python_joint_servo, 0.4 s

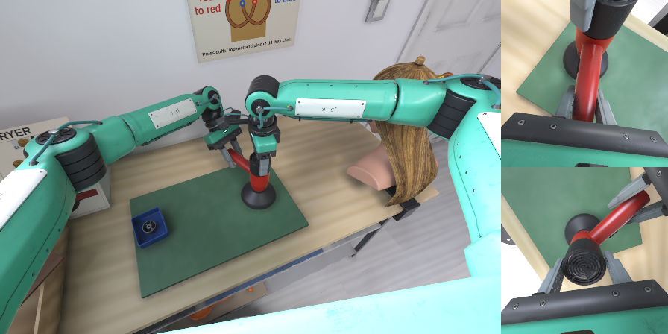R joints 87 32 -94 103 -94 85 158, 560 -105 179, 0 0 -100, 100 6 0, 63. L joints 78 6 -93 51 -61 85 78, 639 -43 107, -46 -35 -82, -62 79 1, 31. Torso joints 630. Base. Head -9 49. Camera 133 -12 667, 64 -10 -76, -15 -99 0
right.servo_j([1.519, 0.565, -1.635, 1.803, -1.635, 1.491, 2.750])
right.gripper.move(0.063)
left.servo_j([1.359, 0.111, -1.631, 0.884, -1.072, 1.480, 1.364])
left.gripper.move(0.031)
torso.move(0.630)
base.move(0.000, 0.000, 0.000)
head.move(-0.151, 0.859)

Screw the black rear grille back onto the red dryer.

right.servo_j([1.533, 0.566, -1.656, 1.802, -1.621, 1.473, 2.010])
right.gripper.move(0.075)
left.servo_j([1.360, 0.111, -1.630, 0.887, -1.070, 1.481, 1.366])
left.gripper.move(0.000)
torso.move(0.629)
